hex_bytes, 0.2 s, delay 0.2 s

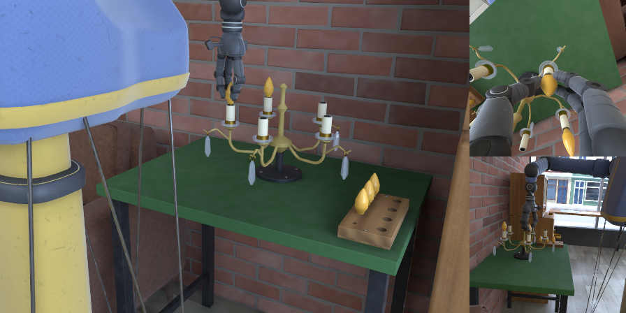R -8 263 1409, -1 100 -1, -44 0 90, 21, tips 0 -22 176, 15 19 178, -15 23 178. Base. Camera 520, 1 32 95, 100 -2 0

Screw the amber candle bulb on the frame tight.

8108077FF7E38029BBF54800800800800800800800800800800800800
